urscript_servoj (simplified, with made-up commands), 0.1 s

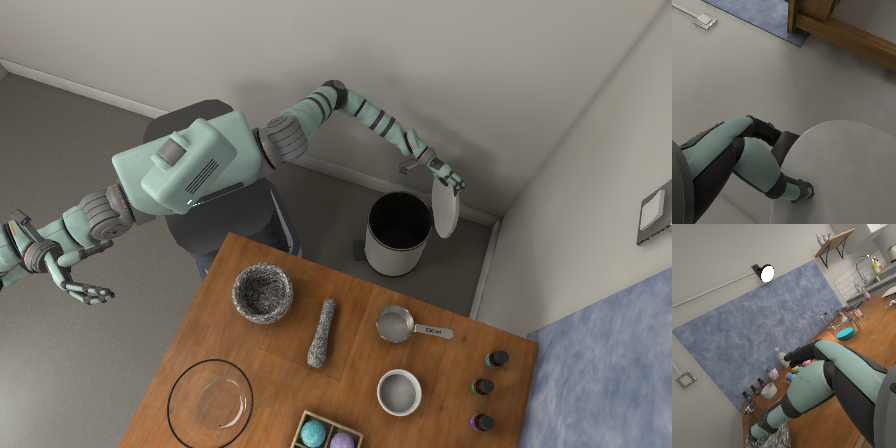R joints 23 89 67 140 -97 58 -77, 401 -187 1113, 21 97 -8, 98 -20 8, 81, tips 13 -10 103, 18 89 104, 3 90 105. L joints -27 42 36 88 12 16 29, 318 711 593, 52 43 -74, -76 -18 -63, 58, tips 15 -3 104, 18 -74 106, 4 -73 105. Torso joints 36. Camera 807 113 1873, -38 14 -92, 41 91 -3
right: servoj([0.4056, 1.5466, 1.1781, 2.4457, -1.7014, 1.0080, -1.3392])
right: rq_move(0)
right: set_thumb([0.013, -0.010, 0.103])
right: set_index([0.018, 0.089, 0.104])
right: set_middle([0.003, 0.090, 0.105])
left: servoj([-0.4668, 0.7269, 0.6322, 1.5411, 0.2022, 0.2826, 0.5036])
left: rq_move(73)
left: set_thumb([0.015, -0.003, 0.104])
left: set_index([0.018, -0.074, 0.106])
left: set_middle([0.004, -0.073, 0.105])
set_torso([0.036])

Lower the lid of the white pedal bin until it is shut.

right: servoj([0.4053, 1.5495, 1.1751, 2.4457, -1.7032, 1.0047, -1.3361])
left: servoj([-0.4525, 0.7217, 0.6230, 1.5235, 0.1930, 0.2933, 0.4921])
left: rq_move(78)
left: set_thumb([0.012, -0.005, 0.104])
left: set_index([0.018, -0.073, 0.106])
